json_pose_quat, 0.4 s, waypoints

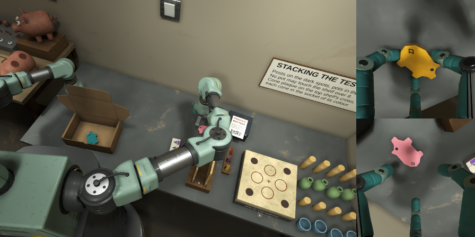R 506 -524 91, 0 1 -100, -16 99 1, 80, tips 0 -48 146, 42 24 147, -41 24 147. L 611 118 15, 0 0 -100, -89 45 0, 57, tips 0 36 146, 31 -18 146, -31 -19 146. Base. Camera -119 -399 1034, 55 -1 -84, 7 -100 6
{"right": {"position": [0.506, -0.524, 0.091], "rotation": [0.001, -0.082, 0.997, 0.003], "gripper": 0.080, "thumb": [0.000, -0.048, 0.146], "index": [0.042, 0.024, 0.147], "middle": [-0.041, 0.024, 0.147]}, "left": {"position": [0.611, 0.118, 0.015], "rotation": [0.001, -0.524, 0.852, 0.000], "gripper": 0.057, "thumb": [0.000, 0.036, 0.146], "index": [0.031, -0.018, 0.146], "middle": [-0.031, -0.019, 0.146]}, "base": [0.000, 0.000, 0.000]}

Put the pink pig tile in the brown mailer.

{"right": {"position": [0.496, -0.560, 0.085], "rotation": [0.001, -0.109, 0.994, 0.001], "index": [0.042, 0.024, 0.146]}, "left": {"gripper": 0.042, "thumb": [0.000, 0.024, 0.143], "index": [0.018, -0.011, 0.141], "middle": [-0.018, -0.009, 0.142]}}
